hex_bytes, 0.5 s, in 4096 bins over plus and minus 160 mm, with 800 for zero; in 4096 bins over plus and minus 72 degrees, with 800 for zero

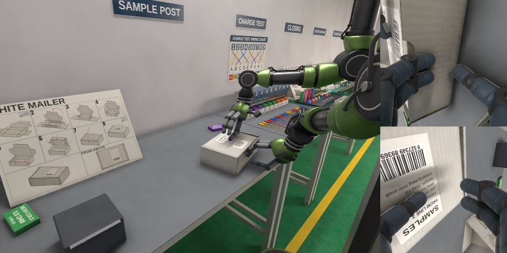R 157 324 743, -48 66 -58, -41 -75 -52, 38, tips 0 -28 145, 12 27 147, -12 27 147. L 239 393 676, -69 53 49, 43 85 -31, 19, tips 0 18 145, 12 -18 146, -12 -18 146. Base. Camera 432, 0 37 93, 100 0 0

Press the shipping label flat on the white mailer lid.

8A47F67FB8008008008F18008008008008008008008008007FC7FE7FB800800800CF68008008008007F380B8007F380A800800800
